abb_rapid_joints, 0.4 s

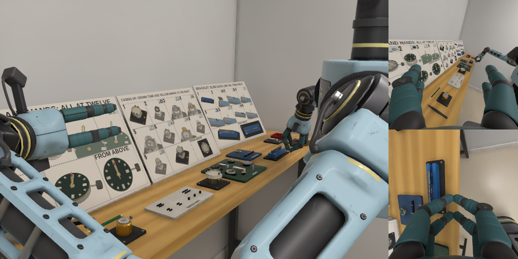R joints 114 141 -104 106 -115 76 -14, 184 -688 59, 22 -31 -92, -91 27 -31, 0, tips 19 -6 131, 19 7 130, -19 7 130, -19 -6 130. L joints 34 41 -6 90 -55 83 -137, 506 192 280, 10 -99 -7, -97 -11 22, 112, tips 19 66 131, 19 -66 131, -19 -66 131, -19 66 131. Torso joints 712. Base. Camera 152 664 397, 29 -93 -21, -95 -30 1
T_ROB_R: MoveAbsJ [114.1,140.7,-103.8,106.3,-115.5,76.0,-14.0], vmax, fine, tool0;
T_ROB_R: g_MoveTo 0.0;
T_ROB_R: Set_thumb [19.0,-6.2,130.6];
T_ROB_R: Set_index [18.6,6.9,130.4];
T_ROB_R: Set_middle [-18.6,6.8,130.2];
T_ROB_R: Set_ring [-18.6,-6.4,130.2];
T_ROB_L: MoveAbsJ [33.9,41.1,-5.7,89.6,-55.1,83.2,-136.9], vmax, fine, tool0;
T_ROB_L: g_MoveTo 111.7;
T_ROB_L: Set_thumb [18.6,66.1,131.0];
T_ROB_L: Set_index [18.6,-66.1,131.0];
T_ROB_L: Set_middle [-18.6,-66.1,131.0];
T_ROB_L: Set_ring [-18.6,66.1,131.0];
Set_torso [711.5];
Set_base [0.0,0.0,0.0];

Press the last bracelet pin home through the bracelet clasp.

T_ROB_R: MoveAbsJ [105.8,147.1,-104.5,117.6,-116.5,73.5,-8.0], vmax, fine, tool0;
T_ROB_R: Set_thumb [19.0,-3.9,129.8];
T_ROB_R: Set_index [18.6,3.5,128.8];
T_ROB_R: Set_middle [-18.6,3.7,128.8];
T_ROB_R: Set_ring [-18.6,-3.1,128.9];
Set_base [0.0,0.1,0.0];
